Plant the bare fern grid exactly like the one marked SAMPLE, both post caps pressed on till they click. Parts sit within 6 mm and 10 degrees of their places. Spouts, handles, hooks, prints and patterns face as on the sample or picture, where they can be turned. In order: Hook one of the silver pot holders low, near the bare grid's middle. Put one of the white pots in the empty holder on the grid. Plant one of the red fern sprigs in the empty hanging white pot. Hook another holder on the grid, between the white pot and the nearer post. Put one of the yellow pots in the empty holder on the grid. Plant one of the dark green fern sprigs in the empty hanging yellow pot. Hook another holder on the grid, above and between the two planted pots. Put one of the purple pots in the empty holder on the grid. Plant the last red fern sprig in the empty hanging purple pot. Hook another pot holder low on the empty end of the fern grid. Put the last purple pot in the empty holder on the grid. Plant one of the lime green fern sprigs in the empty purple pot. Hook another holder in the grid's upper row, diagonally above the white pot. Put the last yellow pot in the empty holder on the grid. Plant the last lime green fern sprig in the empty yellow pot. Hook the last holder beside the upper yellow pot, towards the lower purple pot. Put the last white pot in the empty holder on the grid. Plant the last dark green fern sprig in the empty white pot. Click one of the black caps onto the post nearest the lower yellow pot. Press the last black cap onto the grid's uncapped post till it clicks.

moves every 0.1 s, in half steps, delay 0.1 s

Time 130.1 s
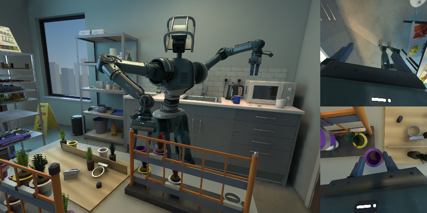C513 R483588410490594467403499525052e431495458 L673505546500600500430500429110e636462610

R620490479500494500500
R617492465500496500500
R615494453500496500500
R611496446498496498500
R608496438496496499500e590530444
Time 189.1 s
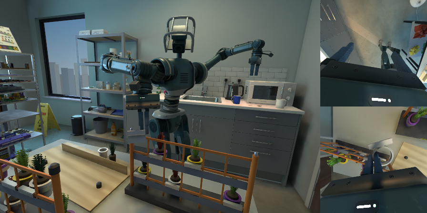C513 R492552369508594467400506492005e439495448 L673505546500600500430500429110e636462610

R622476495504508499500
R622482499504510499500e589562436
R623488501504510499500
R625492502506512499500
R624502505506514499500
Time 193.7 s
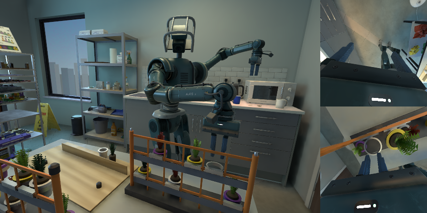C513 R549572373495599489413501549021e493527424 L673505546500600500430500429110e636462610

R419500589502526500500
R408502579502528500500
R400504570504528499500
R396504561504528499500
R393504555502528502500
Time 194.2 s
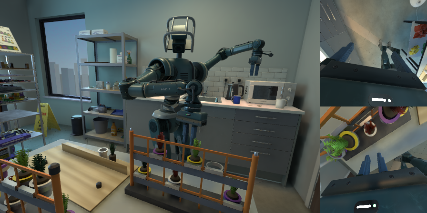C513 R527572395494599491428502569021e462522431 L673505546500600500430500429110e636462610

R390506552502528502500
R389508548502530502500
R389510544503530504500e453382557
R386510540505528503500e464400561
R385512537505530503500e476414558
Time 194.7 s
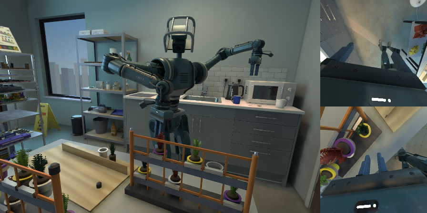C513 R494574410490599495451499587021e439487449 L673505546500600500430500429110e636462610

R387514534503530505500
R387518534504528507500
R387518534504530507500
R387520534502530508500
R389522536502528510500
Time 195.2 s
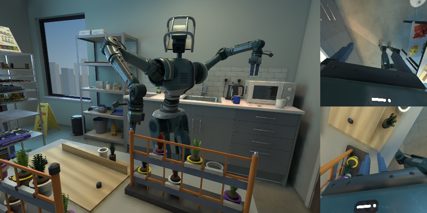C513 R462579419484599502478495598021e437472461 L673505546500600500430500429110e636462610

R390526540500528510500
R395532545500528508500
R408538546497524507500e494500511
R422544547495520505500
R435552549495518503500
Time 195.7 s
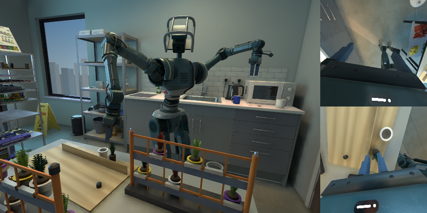C513 R436587430479598505502495600021e436469465 L673505546500600500430500429110e636462610

R447556550495516503500
R465548538495512503500
R481536525496506501500
R492520512498502500500
hold
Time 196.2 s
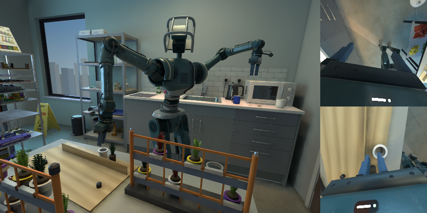C513 R424600441477597503515500599021e435474461 L673505546500600500430500429110e636462610

hold
hold
hold
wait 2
Re492504510
Re479510527
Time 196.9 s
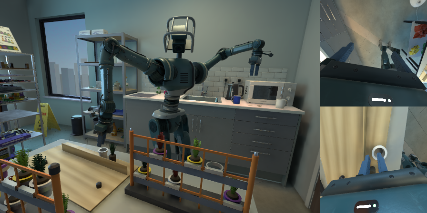C513 R423600441477597503515500599021e435475461 L673505546500600500430500429110e636462610

Re473516538
Re472520543
Re473520545
R500500498e474524542
Re475528544
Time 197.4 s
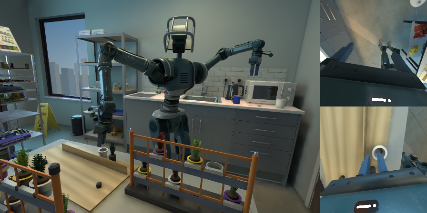C513 R423600441477597503515500599021e429479471 L673505546500600500430500429110e636462610

R500500500e475532548
Re478532550
Re480538549
Re483542546
R500500498e485544546
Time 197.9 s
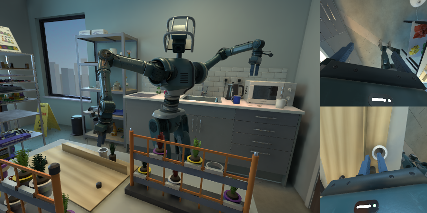C513 R423601441477597503515500599021e422488484 L673505546500600500430500429110e636462610

Re488548548
Re491548545
Re495552542
Re497558546 Le500500500
R502500500e501558543
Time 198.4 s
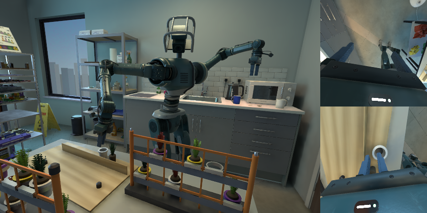C513 R423601441477597503515500599021e419501496 L673505546500600500430500429110e636462610

Re502538528
hold
hold
hold
R500518498500498500500e499494484
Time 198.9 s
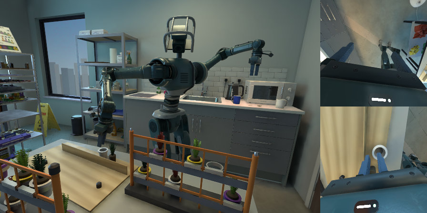C513 R423601441477597503515500599021e419510502 L673505546500600500430500429110e636462610

R499536496e498488470
R497540496e499490465
R498536498e500490463
R500528500e501498475
R500520500e500500490
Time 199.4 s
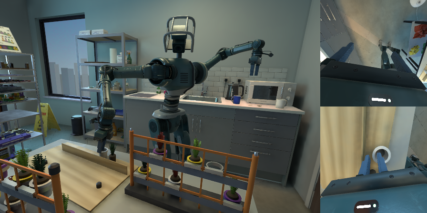C513 R423610441477597503514500599021e419508494 L673505546500600500430500429110e636462610

R500510500
hold
hold
R500500500498500500487
hold
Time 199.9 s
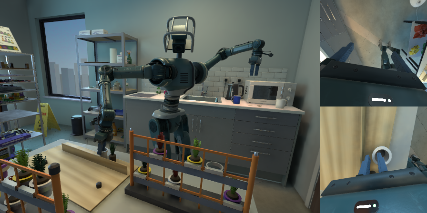C513 R423611440477597503514501599015e419508493 L673505546500600500430500429110e636462610

hold
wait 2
R500500500500500500497
hold
hold
R500478500e499476496
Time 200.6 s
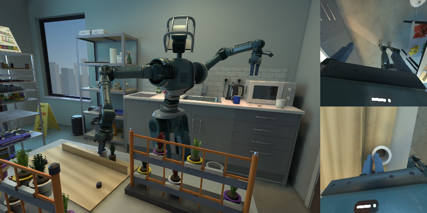C513 R423611441477597502514501599009e419508493 L673505546500600500430500429110e636462610

R502456502502500500500e499454496 Le500500500
R517440503506496501500e501452496
R532432506511492504500e503458493
R548428504515488505500e502466491
R564428503517484503500
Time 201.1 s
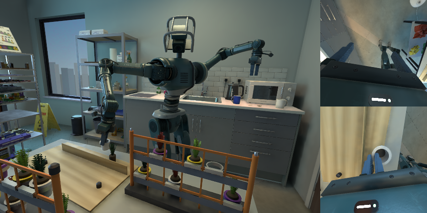C513 R428597441475597507510495599008e420498492 L673505546500600500430500429110e636462610

R575434498515482501500
R584442492512480499500
R598450479510478498500
R608456467507476496500e512518430
R611464456503474495500e521528416
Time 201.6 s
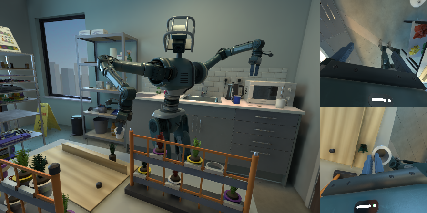C513 R455579437473596513489484598008e422495479 L673505546500600500430500429110e636462610

R612470450501472494500e526528411
R613474445500472492500
R613478444498472492500
R612480442496474493500
R610480442496474493500
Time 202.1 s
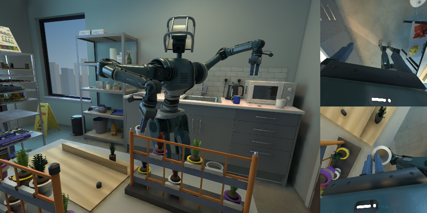C513 R483572424476597506465486592008e430501458 L673505546500600500430500429110e636462610

R610482440495472495500
R612482440495472495500
R612482438495472495500
R609484436493472495500e587510437
R609484434493472495500e590500444
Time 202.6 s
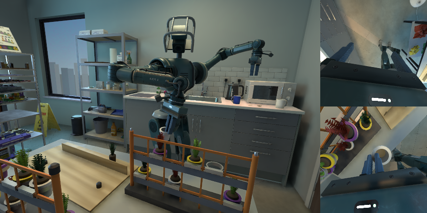C513 R514567407481598496441491580008e451506435 L673505546500600500430500429110e636462610

R608484432493470495500
R606486431491470498500
R603488425491470498500
R593490419491470498500
R578494414492468500500
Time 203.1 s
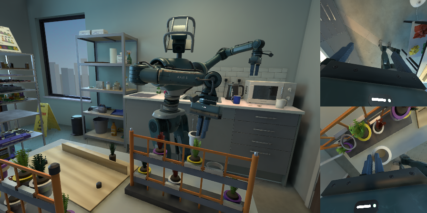C513 R543563387486598485421498561008e478506423 L673505546500600500430500429110e636462610

R551500414492470502500
R529506416492474502500e551494498
R507512429492480502500e533500499
R495512446494488501500e518506500
R492510471498494500500e504500501
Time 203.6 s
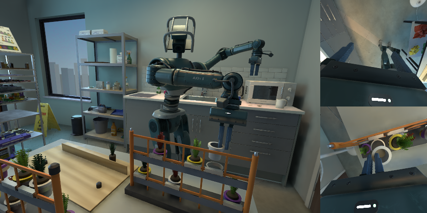C513 R553564365488596476409499541008e497507421 L673505546500600500430500429110e636462610

R496504491
R498498498498500500500
hold
hold
hold
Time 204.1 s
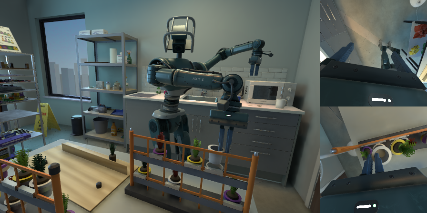C513 R553564364488596475408499540008e498506421 L673505546500600500430500429110e636462610

hold
R501516496496500499500
R501530494493498497500
R497536496495498497500
R498536498
R500536498
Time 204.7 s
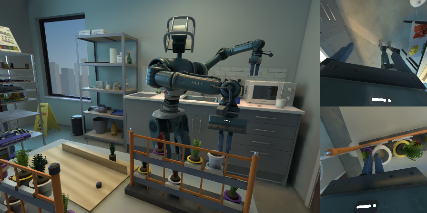C513 R553570363490596472408502539008e496509421 L673505546500600500430500429110e636462610

R500532498
R500524498
R500516500
R500508500
hold
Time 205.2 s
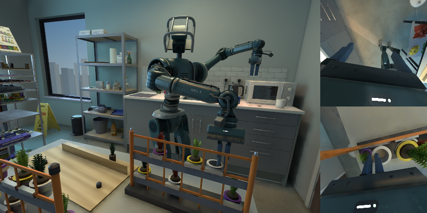C513 R552577363490596472408502539008e497512421 L673505546500600500430500429110e636462610

hold
R500502500500500500512
hold
hold
hold
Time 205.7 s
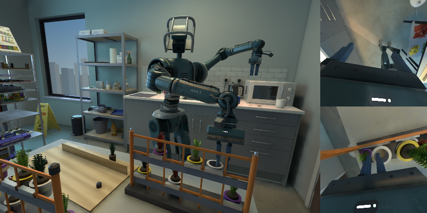C513 R552578363490596472408502539019e497512421 L673505546500600500430500429110e636462610

hold
hold
R500486500500500500529
R501474504
R499470516500504500500
R496474531500508500500
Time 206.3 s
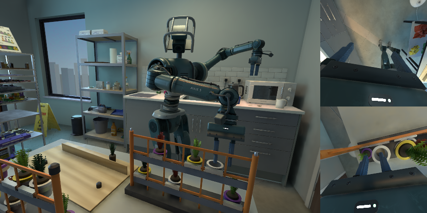C513 R552573365490596472408502540040e496511421 L673505546500600500430500429110e636462610

R487482554500510502500
R473490573500512502500
R447498581500514502500
R426504583501516504500e421488513
R410508578499516506500
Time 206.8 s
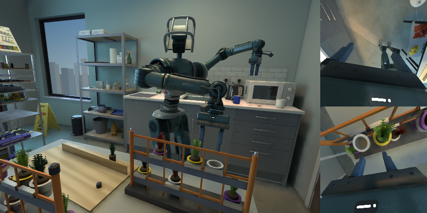C513 R542571384485595473414501551050e480508423 L673505546500600500430500429110e636462610

R401512572499514506500
R392516568502512508500
R390518560501512506500
R387518555499512506500
R386518551500512508500
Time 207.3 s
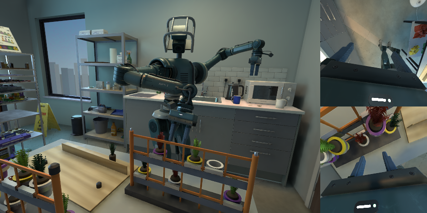C513 R513575401477594474420497561050e454507433 L673505546500600500430500429110e636463610

R385520547499512506500
R384520543497512507500
R384520541495514507500
R385520538495514507500e438476574
R385518537495514505500e446478581
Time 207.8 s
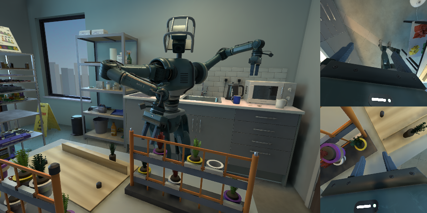C513 R481581413468591474429495570050e434501453 L673505546500600500430500429110e636462610

R385518538495512505500
R386518542493512506500
R389518546491512506500
R400520548489512504500e476470579
R412520547489510504500e482480571
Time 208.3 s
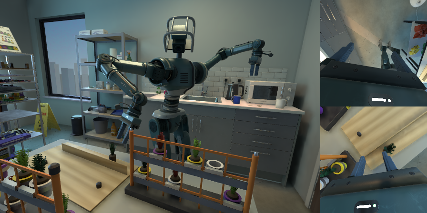C513 R450586425461587471437497578050e423492476 L673505546500600500430500429110e636462610

R436522538493508504500
R462522524496504501500
R484514510498502500500
R495504503
hold
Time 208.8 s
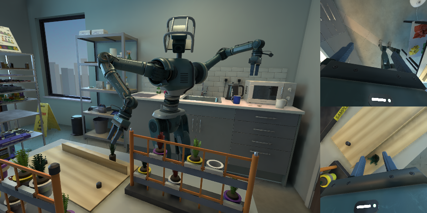C513 R440590431458586469440500580050e422491482 L673505546500600500430500429110e636462610

hold
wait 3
R502522500
R502544498
R501558496498498500500
R499564496
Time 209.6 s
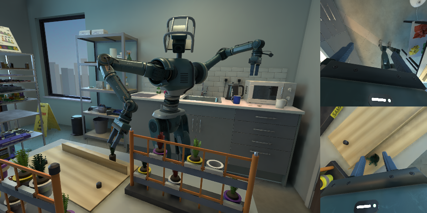C513 R441596431458585469440500580050e422493479 L673505546500600500430500429110e636462610

R502560498
R500548500
R500534500
R500522500
R500510502e501506496
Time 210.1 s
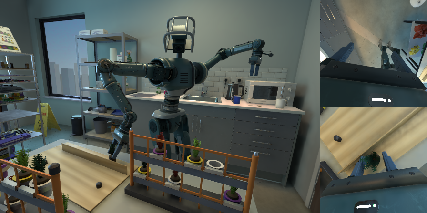C513 R441610430458585468440500580050e426501467 L673505546500600500430500429110e636462610

Re497502505
R500500500
hold
R500500500500500500482
hold
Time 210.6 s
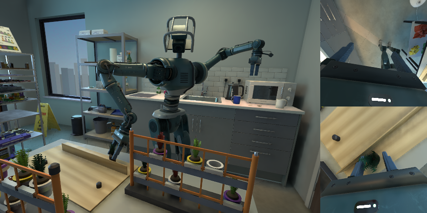C513 R441611430458585468440500580050e426502467 L673505546500600500430500429110e636462610

R500500500
hold
hold
hold
R502480500500500500497
R506458499
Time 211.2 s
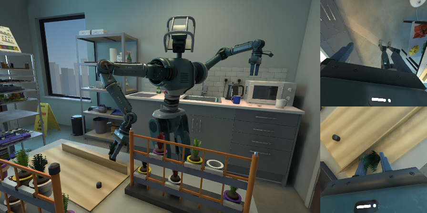C513 R441610430458585468440500580034e426502467 L673505546500600500430500429110e636462610

R521452494502498500500
R545454480502494500500
R573456466504492499500
R593460458504490499500
R603462454502488500500e525526444
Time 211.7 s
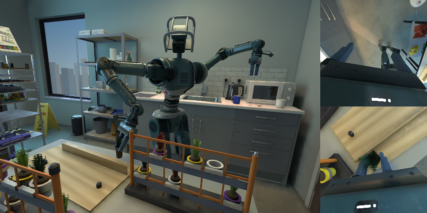C513 R453597425460586468436499577034e425498469 L673505546500600500430500429110e636462610

R605462453502488500500
R605460455502488500500
R605460457502486500500
R605460457500486500500
R605460457500488500500
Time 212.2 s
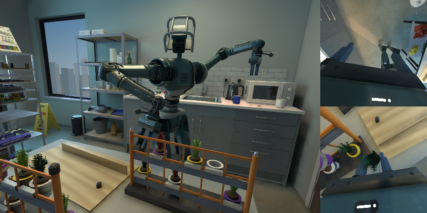C513 R482586413465587465427498569034e435504451 L673505546500600500430500429110e636462610

R606460459500488500500
R606458459498486498500
R605458457498486498500
R603458454498488498500e579490447
R602458452496488501500
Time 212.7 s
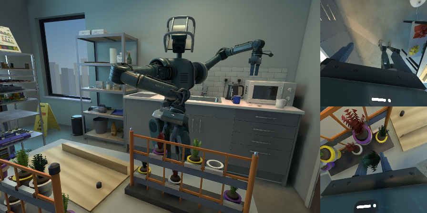C513 R512575401470587461420499559034e454507433 L673505546500600500430500429110e636462610

R601456448496486501500
R601458444498486498500
R597460439496486499500
R588466430496486501500e580484481
R574474423496486501500
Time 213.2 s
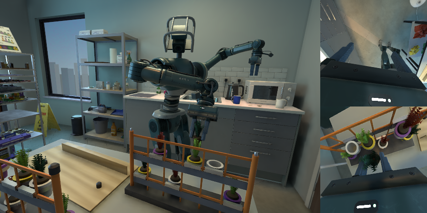C513 R539563385475585455413500549034e478503423 L673505546500600500430500429110e636462610

R547484423496488501500
R522496428496488501500
R503506438496492501500
R492512453496494501500
R493508475
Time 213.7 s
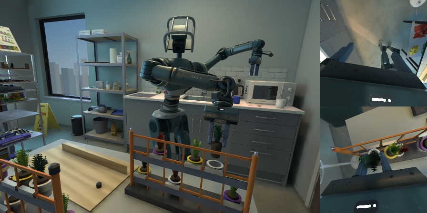C513 R548561366478584450408500540034e491503421 L673505546500600500430500429110e636462610

R494504491
hold
R498500500
hold
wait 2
R500514498
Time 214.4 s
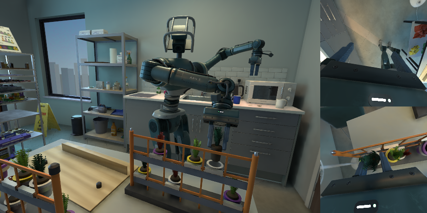C513 R547562365478583449408500539034e491503421 L673505546500600500430500429110e636462610

R499528496502500500500
R500536498
R500536500
R498534500e510506498
R500528498
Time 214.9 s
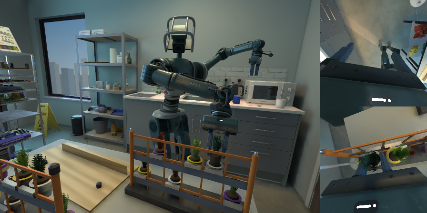C513 R547570364478584450408500539034e492506421 L673505546500600500430500429110e636462610

R502520500
R500516500
R500508500
hold
hold
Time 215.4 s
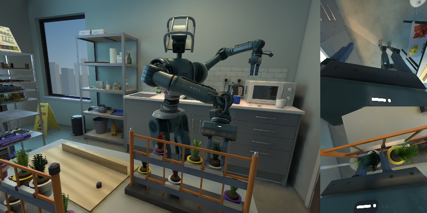C513 R547574364479584450408500539034e493507421 L673505546500600500430500429110e636462610

R500500500
R500500500500500500516
hold
hold
hold
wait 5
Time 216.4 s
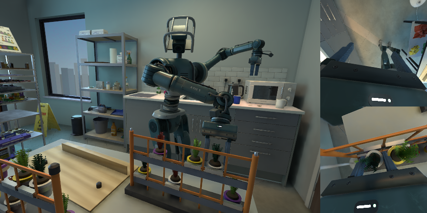C513 R547574364479584450408500539050e493507421 L673505546500600500430500429110e636462610

hold
hold
R513486532
R522476565
R505482573504500499500
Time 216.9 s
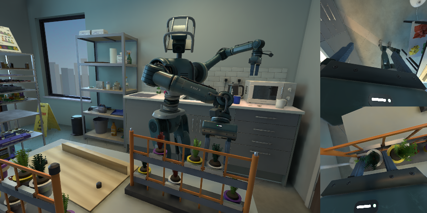C513 R548573367479584450408500539050e492507421 L673505546500600500430500429110e636462610

R475498567508500498500
R440512566512498498500e428494509
R414522569514496497500e404498520
R400524568516496497500e390500529
R393524564516496497500
